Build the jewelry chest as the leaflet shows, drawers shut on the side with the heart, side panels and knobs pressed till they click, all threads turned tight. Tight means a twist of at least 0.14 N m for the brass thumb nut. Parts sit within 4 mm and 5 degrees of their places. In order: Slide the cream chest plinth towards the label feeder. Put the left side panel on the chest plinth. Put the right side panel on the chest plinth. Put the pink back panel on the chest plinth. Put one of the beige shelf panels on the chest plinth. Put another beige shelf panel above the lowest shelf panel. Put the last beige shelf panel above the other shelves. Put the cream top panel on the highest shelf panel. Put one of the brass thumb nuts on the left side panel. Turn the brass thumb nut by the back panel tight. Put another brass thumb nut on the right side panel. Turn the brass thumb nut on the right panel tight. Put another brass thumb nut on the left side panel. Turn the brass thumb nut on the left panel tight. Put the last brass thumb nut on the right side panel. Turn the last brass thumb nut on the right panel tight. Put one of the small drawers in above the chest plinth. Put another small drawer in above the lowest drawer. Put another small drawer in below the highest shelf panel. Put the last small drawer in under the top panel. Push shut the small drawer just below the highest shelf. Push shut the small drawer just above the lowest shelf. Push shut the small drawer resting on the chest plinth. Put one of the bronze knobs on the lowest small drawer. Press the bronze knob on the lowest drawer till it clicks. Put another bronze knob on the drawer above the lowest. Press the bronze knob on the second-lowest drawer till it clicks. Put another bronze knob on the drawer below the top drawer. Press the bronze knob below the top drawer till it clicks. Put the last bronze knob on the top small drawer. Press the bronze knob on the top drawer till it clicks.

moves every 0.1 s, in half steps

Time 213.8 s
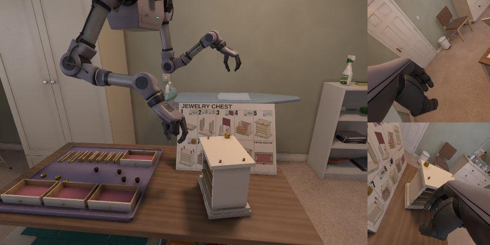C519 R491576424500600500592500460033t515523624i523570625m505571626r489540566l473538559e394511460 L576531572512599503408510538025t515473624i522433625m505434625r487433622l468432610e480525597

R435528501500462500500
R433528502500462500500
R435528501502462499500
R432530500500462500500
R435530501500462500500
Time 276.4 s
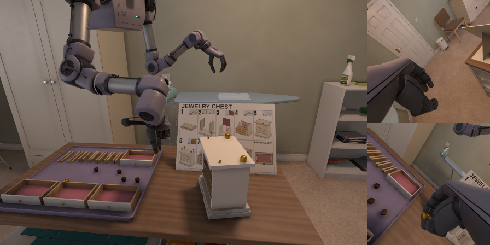C519 R479582418503600506497494600013t515532624i522560625m505559625r488543556l472540551e415516431 L552531563512599503408510538025t515473624i522433625m505434625r487433622l468432610e456525587

R606460498498494501500
R602458500498494501500t501511497m500495498
R600456501496494502500
R600452501496494502500
R599450503496494502500t501510497m500496498
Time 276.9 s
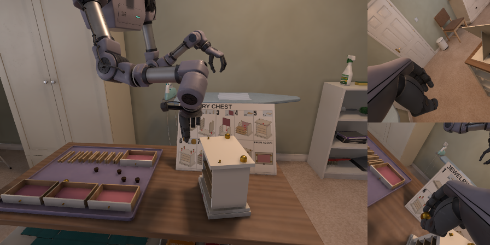C519 R506571418502600505492495600012t515532624i522560625m505558625r488543556l472540551e445512435 L552531563512599503408510538025t515473624i522433625m505434625r487433622l468432610e456525587

R590452504494494501500t501511497
R579460508492494502500
R554492507494496501500
R530522505496498500500
R510526502
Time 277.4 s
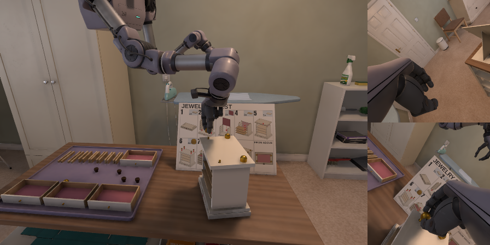C519 R523564419500600501488499599012t515532624i522560625m505558625r488543556l472540551e465502438 L552531563512599503408510538025t515473624i522433625m505434625r487433622l468432610e456525587

hold
Rt501509498
Rt501507498i500495499m500498499
R498502501
R499508503t501508498
